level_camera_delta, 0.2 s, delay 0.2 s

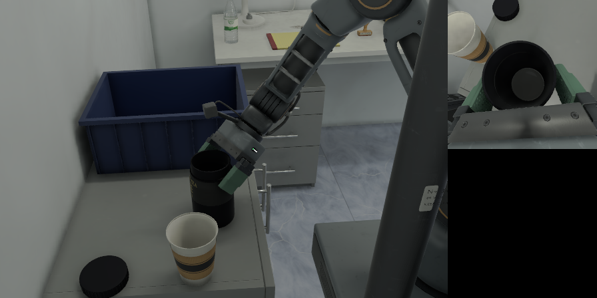R -38 507 693, -65 65 -40, -53 0 85, 94. Camera 1421, -2 54 84, 100 4 0

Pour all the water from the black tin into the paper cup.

R498502498500500500460
